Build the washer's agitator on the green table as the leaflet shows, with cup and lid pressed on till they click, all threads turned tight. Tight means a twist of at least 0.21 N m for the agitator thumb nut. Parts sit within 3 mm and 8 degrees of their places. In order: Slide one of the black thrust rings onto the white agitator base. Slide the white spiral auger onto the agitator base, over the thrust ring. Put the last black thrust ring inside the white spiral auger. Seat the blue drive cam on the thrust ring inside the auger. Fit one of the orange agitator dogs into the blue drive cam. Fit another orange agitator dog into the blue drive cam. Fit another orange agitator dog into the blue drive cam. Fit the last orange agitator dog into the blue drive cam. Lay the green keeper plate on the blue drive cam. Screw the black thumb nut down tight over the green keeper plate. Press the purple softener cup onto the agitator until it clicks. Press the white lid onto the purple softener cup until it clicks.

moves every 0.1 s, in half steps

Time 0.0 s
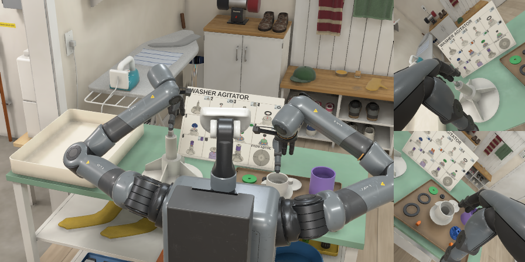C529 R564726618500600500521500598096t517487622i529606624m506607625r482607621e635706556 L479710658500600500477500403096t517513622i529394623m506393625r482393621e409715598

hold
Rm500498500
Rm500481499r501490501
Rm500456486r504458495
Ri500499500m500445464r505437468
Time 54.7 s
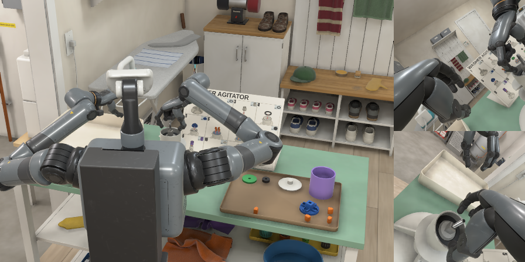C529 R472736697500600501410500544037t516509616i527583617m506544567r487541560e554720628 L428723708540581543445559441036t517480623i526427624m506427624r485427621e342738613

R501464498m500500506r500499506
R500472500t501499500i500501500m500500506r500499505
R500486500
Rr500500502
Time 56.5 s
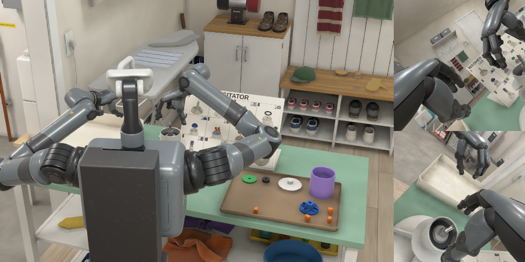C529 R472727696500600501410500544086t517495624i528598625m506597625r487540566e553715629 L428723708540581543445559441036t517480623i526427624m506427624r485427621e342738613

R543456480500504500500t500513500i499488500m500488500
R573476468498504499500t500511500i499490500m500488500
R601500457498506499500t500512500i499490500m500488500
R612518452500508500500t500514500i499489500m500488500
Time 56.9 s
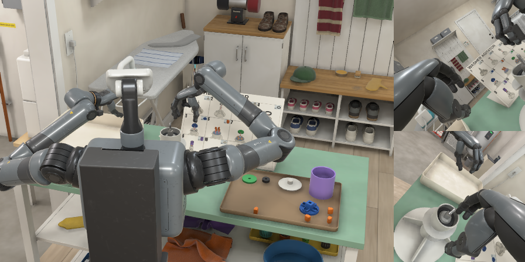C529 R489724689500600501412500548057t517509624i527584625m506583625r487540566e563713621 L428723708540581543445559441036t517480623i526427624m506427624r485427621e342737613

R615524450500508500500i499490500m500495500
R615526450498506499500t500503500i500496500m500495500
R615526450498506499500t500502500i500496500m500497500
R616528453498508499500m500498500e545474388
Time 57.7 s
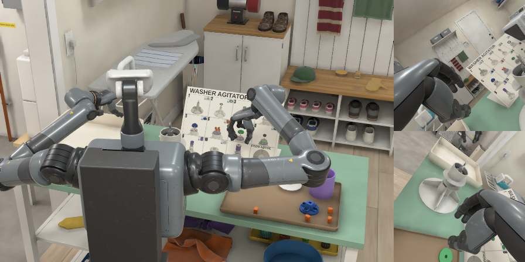C529 R539736670500600501418499557038t517519623i526574625m506575624r487540567e581708576 L428723708540581543445559441036t517480623i526427624m506427624r485427621e342738613

R617536459499508498500i500501500
R612540452498508499500
R610542445498508499500
R607544440498508499500
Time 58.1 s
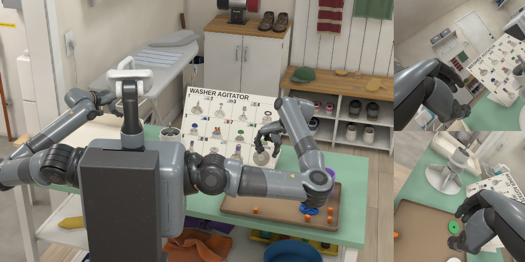C529 R563744660500600501421499562039t517519623i526575625m506575625r487540567e581716562 L428723708540581543445559441036t517480623i526427624m506427624r485427621e342738613

R604548437498508499500
R605552441498508499500e487534457
R605556450499506498500e489522470
R599564454499506498500e491518479
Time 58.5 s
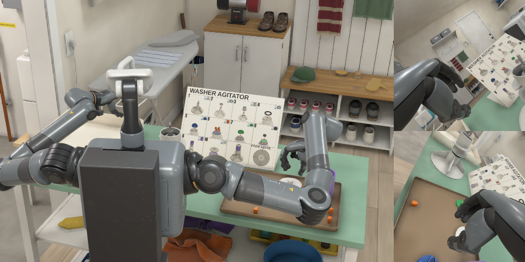C529 R585756648500600501424499565039t517519623i526575625m506575625r487540567e578724553 L428723708540581543445559441036t517480623i526427624m506427624r485427621e342737613

R587570461498508499500
R568570471498508499500
R543564480
R521546491
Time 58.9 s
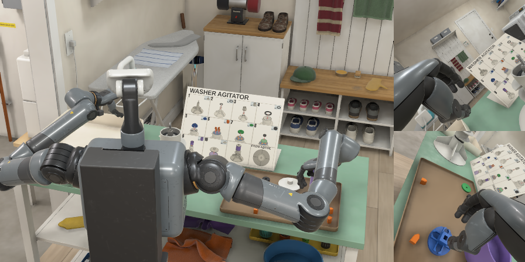C529 R598770642499600500427499569039t517519623i526575625m506575625r487540567e577728551 L429723708540581543445559441036t517480623i526427624m506427624r485427621e342738613

R507520498501502498500
hold
hold
hold
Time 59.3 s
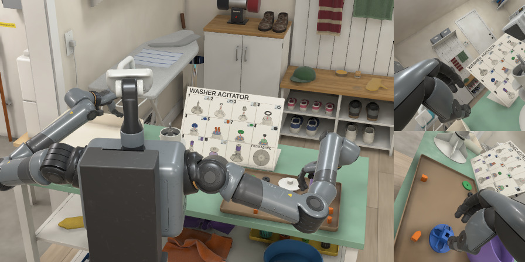C529 R598771642500600501428500569039t517519623i526575625m506575625r487540567e576729551 L428723708540581543445559441036t517480623i526427624m506427624r485427621e342737613

R501516504
R500532506
R500542506499500502500
R503544503
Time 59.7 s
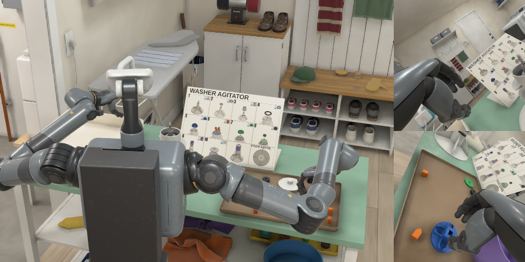C529 R598778643499600500428499569039t517519623i526575625m506575625r487540567e576731552 L428723708539581543445559441036t517480623i526427624m506427624r485427621e342737613

R501540502
R500534500
R498526499e500502500
R498518499
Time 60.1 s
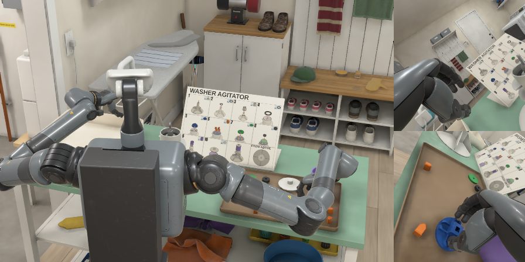C529 R598785644499600500428499569039t517519623i526575625m506575625r487540567e575733553 L428723708539581543445559441036t517480623i526427624m506427624r485427621e342738613

R500508500
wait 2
Rt500503500i500497500m500497500
Rt500505500i499495500m500495500
Ri499495500m500495500
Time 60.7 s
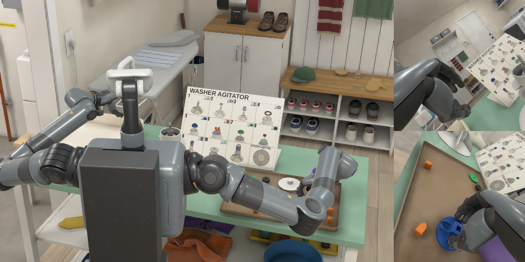C529 R598785644499600500428499569034t517521623i526572625m506572625r487540567e575733553 L428723708539581543445559441036t517480623i526427624m506427624r485427621e342738613

Rt500504500i499494500m500495500
Rt500503500i499494500m500495500
Rt500503500i499494500m500495500
Rt500504500i499494500m500495500
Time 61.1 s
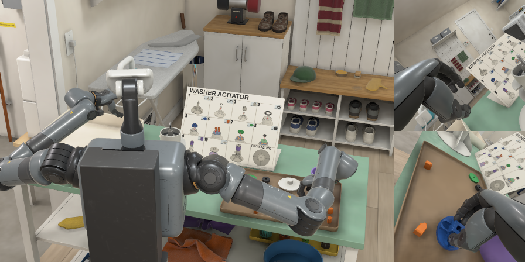C529 R598786644499600500428499569024t517525623i525565625m506566625r487540567e575733553 L428723708539581543445559441036t517480623i526427624m506427624r485427621e342738613

Rt500504500i499494500m500495500
Rt500499500i500499500m500495500
Rt500503499i500497499m500499499
Rt501510498i500495498m500498498r500500498
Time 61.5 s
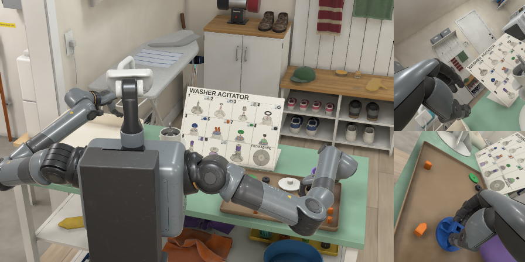C529 R598785644499600500428499569021t517524624i525562625m506562625r487540567e575733553 L428723708540581543445559441036t517480623i526427624m506427624r485427621e342738613

Rt501515497i499493498m500496498r500500497
Rt501515497m500495498
Ri499492498m500494498r500500497
R500498500r500500497
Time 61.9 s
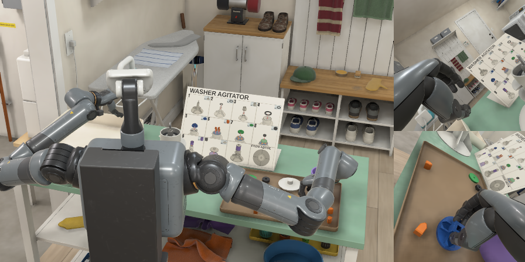C529 R598785644499600500428499569019t517527624i525562625m506563624r487540564e575733553 L428723708540581543445559441036t517480623i526427624m506427624r485427621e342738613

R500484500r500500497
R498464499r500500497
R491440504500498500500
R477424510500496500500r500501497
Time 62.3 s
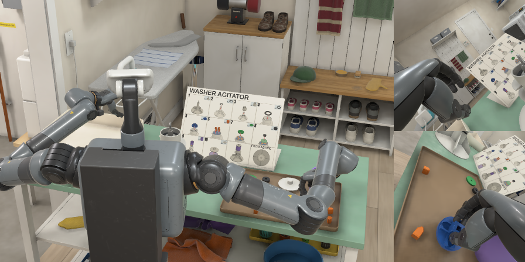C529 R598779644499600500427499569019t517527624i525562625m506563624r487540560e576731552 L429723708539581543445559441036t517480623i526427624m506427624r485427621e342738613

R457416520500494500500
R437418526500492500500
R423426531500492500500r500501499e510474509
R418434534500494500500
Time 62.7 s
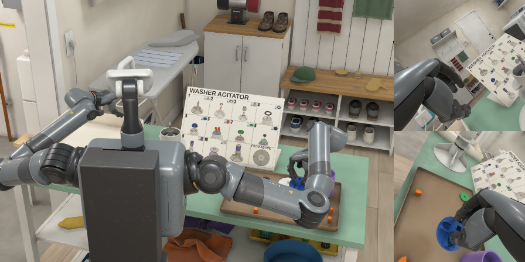C529 R586761649500600500424500565019t517527624i525562625m506563624r487541558e578726553 L428723708539581543445559441036t517480623i526427624m506427624r485427621e342738613

R415438539499494502500
R413442545499494502500
R414448549500492500500
R416450552502492501500
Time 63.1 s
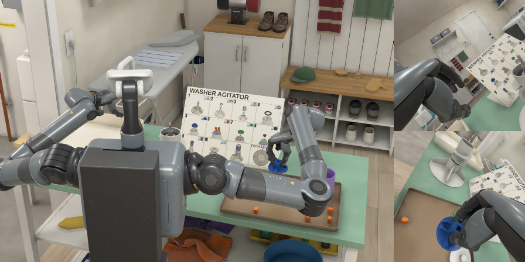C529 R567749658500600499421500561019t517527624i525562625m506563624r487542557e580720561 L428723708539581543445559441036t517480623i526427624m506427624r485427621e342738613

R412452549501494502500e508460546
R409454546501494502500e505454549
R406458543502494501500
R402460540502494501500
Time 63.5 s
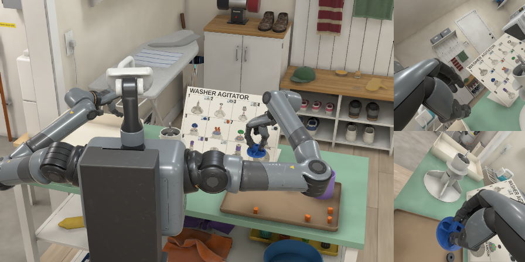C529 R547739668500600500418500557019t517527624i525562625m506563624r487542557e582711572 L428723708539581543445559441036t517480623i526427624m506427624r485427621e342737613

R399462535501494502500
R399460531501492502500
R397462528502492501500
R397464528502492501500
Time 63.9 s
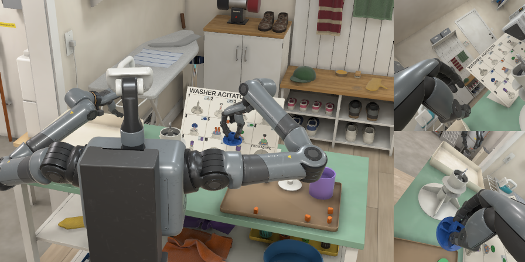C529 R526731675500600500415500553019t517527624i525562625m506563624r487542557e580709586 L428723708539581543445559441036t517480623i526427624m506427624r485427621e342737613

R396466532501494502500t503514496r500501499
R396468538499494502500
R400470541499494502500
R400470541502492501500
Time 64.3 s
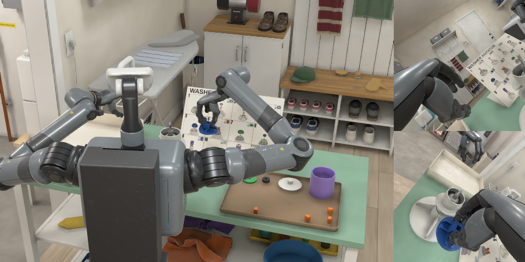C529 R503724683500600499412500548019t518527623i525562625m506563624r486543556e572712607 L428723708539581543445559441036t517480623i526427624m506427624r485427621e342737613

R400474541502492501500
R400476541502494501500
R405482539501494502500
R412490534501494502500
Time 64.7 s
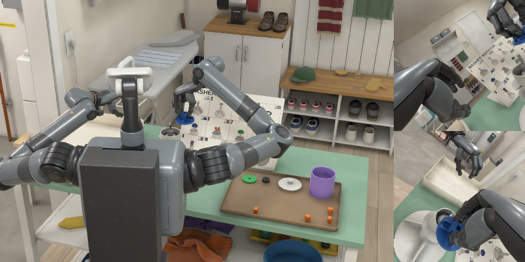C529 R482719691500600500410500543019t518527623i525562625m506563624r486543556e559711625 L428723708539581543445559440036t517480623i526427624m506427624r485427621e342737613

R433504527502496501500
R455512519502498501500
R478510511t501513497i499491497m500495498
hold
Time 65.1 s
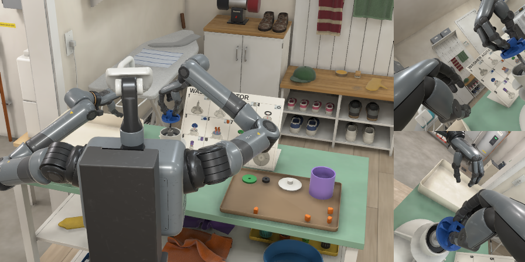C529 R471720696500600500409500541019t518527623i525562625m506563624r486543556e551711631 L428723708539581543445559441036t517480623i526427624m506427624r485427621e342737613

hold
hold
hold
hold
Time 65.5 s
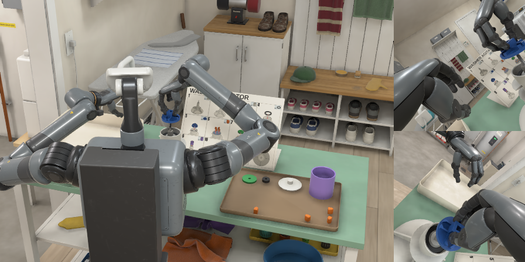C529 R471720696500600500409499542019t517526624i525562625m506563624r486543556e551711631 L428723708540581543445559441036t517480623i526427624m506427624r485427621e342737613

R501510498499498502500
R499520496
R499532496
R501540498498500499500
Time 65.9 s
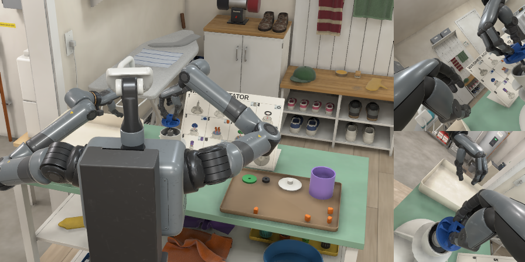C529 R471725695499600500409499541019t517526624i525562625m506563624r486543556e552713630 L428723708540581543445559441036t517480623i526427624m506427624r485427621e342737613

R500540500
R500536500
R500524500
R501518498
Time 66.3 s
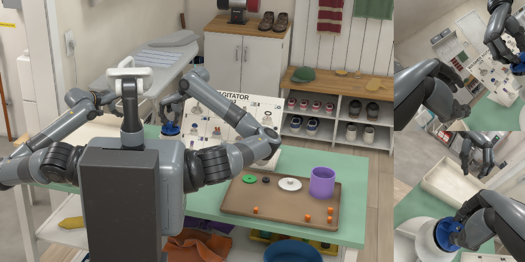C529 R471732695499600499409499541019t517526624i525562625m506562624r486543556e553717629 L428723708540581543445559441036t517480623i526427624m506427624r485427621e342737613

R500514500
R500512500
R500514500
R500514500
